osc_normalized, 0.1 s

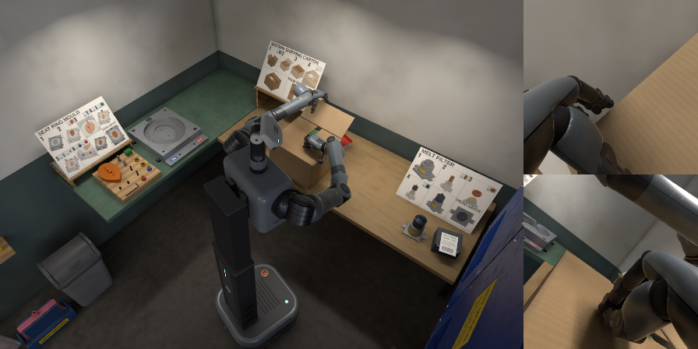R 543 267 222, -4 57 -82, -8 81 58, 0, tips 15 45 119, 24 51 125, 6 52 125, -13 49 120. L 787 444 280, 25 2 -97, -97 -7 -25, 96, tips 17 13 122, 29 -102 125, 6 -107 125, -18 -107 121. Base. Camera -487 -825 1694, 37 55 -75, 82 -57 -2

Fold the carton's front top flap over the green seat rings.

[0.000, 0.000, 0.000, 0.000, 0.000, 0.000, 1.00, 0.000, 0.000, 0.000, 0.000, 0.000, 0.000, 0.000, 0.000, 0.000, 0.000, 0.000, 0.000, -0.033, -0.008, -0.049, 0.000, 0.000, 0.000, -1.00, 0.000, 0.000, 0.000, 0.000, 0.000, 0.000, 0.000, 0.000, 0.000, 0.000, 0.000, 0.000, 0.000, 0.000, 0.000]
